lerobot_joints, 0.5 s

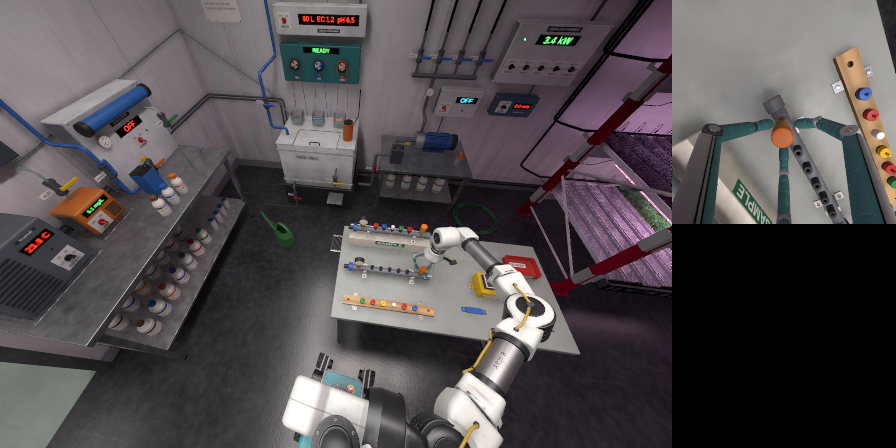R joints 95 37 -118 64 -75 70 72, 643 -248 95, -1 0 -100, -66 75 1, 39, tips 0 -26 199, 22 13 200, -23 13 200. Torso joints 462. Base. Camera 51 13 1120, 58 18 -80, 30 -96 -1
{"j1.pos": 95.3, "j2.pos": 36.7, "j3.pos": -118.2, "j4.pos": 63.9, "j5.pos": -74.6, "j6.pos": 69.7, "j7.pos": 72.1, "grip.pos": 22, "thumb_x.pos": 0.0, "thumb_y.pos": -25.5, "thumb_z.pos": 199.2, "index_x.pos": 22.1, "index_y.pos": 12.9, "index_z.pos": 199.6, "middle_x.pos": -23.0, "middle_y.pos": 13.1, "middle_z.pos": 200.0, "t1.pos": 462.4, "forward.pos": 0.0, "left.pos": 0.0, "turn_left.pos": 0.0}

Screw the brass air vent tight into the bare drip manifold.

{"j1.pos": 94.0, "j2.pos": 37.6, "j3.pos": -115.1, "j4.pos": 64.4, "j5.pos": -77.1, "j6.pos": 70.7, "j7.pos": 7.7, "grip.pos": 22, "thumb_x.pos": 0.0, "thumb_y.pos": -25.9, "thumb_z.pos": 199.2, "index_x.pos": 22.1, "index_y.pos": 13.0, "index_z.pos": 199.6, "middle_x.pos": -23.4, "middle_y.pos": 13.5, "middle_z.pos": 200.0, "t1.pos": 461.2, "forward.pos": 0.0, "left.pos": -0.1, "turn_left.pos": 0.0}
